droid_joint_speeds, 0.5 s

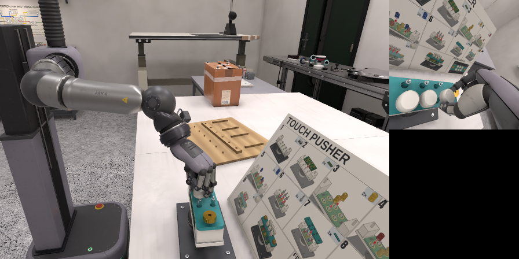R joints 122 82 54 59 -101 -55 30, 463 -643 894, 1 0 -100, 67 -74 0, 13, tips 13 21 105, 13 56 105, 6 37 53, -8 36 47. Torso joints 683. Base. Camera 362 -1067 1220, 19 90 -39, 98 -20 2

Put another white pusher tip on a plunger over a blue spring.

[-0.03, 0.00, -0.02, 0.01, 0.01, 0.05, 0.02, 1.00, 0.000, -0.003, 0.000, 0.000, 0.000, 0.000, 0.000, 0.000, 0.000, 0.000, 0.000, 0.000, 0.000, 0.000, 0.000, 0.000]
